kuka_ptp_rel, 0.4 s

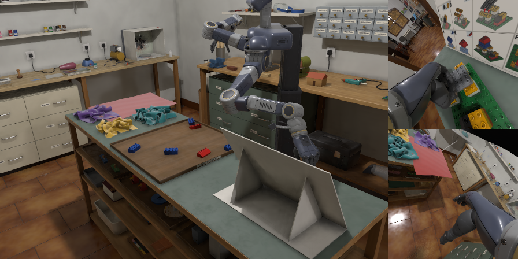R joints 16 112 76 101 -79 -115 -110, 302 -501 309, 0 0 -100, 100 0 0, 96, tips 15 -12 123, 21 106 124, 4 106 125, -13 107 122, -28 104 102. L joints 68 64 81 75 -43 -58 -34, -71 739 53, -1 2 -100, 38 -92 -2, 0, tips 18 -42 103, 20 -53 104, 6 -44 69, -10 -41 61, -21 -40 56. Torso joints 613. Base. Camera 171 1853 707, 14 -91 -39, -99 -13 -5

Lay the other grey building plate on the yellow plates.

R: PTP_REL {A1 0.34, A2 -0.08, A3 0.30, A4 -0.32, A5 0.15, A6 0.09, A7 0.05}
L: PTP_REL {A1 -0.09, A2 1.59, A3 -1.33, A4 1.58, A5 -1.23, A6 -2.24, A7 0.22}
L: SET_thumb({thumb_x 0.1, thumb_y 3.2, thumb_z 1.8})
L: SET_index({index_x -0.5, index_y -1.8, index_z 1.3})
L: SET_middle({middle_x 0.1, middle_y -0.1, middle_z -4.5})
L: SET_ring({ring_x 0.1, ring_y -0.9, ring_z -3.8})
L: SET_little({little_x -0.6, little_y -0.9, little_z -2.8})
